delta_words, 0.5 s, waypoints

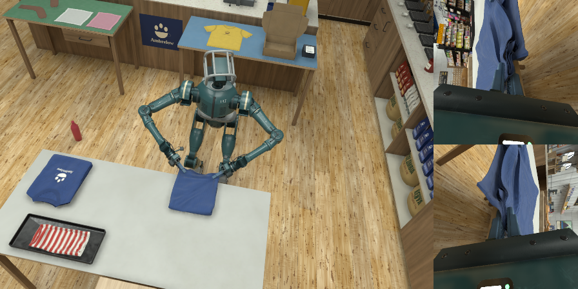R -87 1796 1326, 65 39 -65, 23 -92 -32, 7. L 116 1797 1288, -84 38 -38, 32 92 22, 7. Base. Camera 2618, 5 75 66, 100 -7 0

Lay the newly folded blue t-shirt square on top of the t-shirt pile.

R left 4 up 114 near 16 tipaway 30 cw 5 tipright 15 close 7 L left 3 up 117 near 15 tipaway 34 ccw 4 tipleft 3 close 7 B500500500
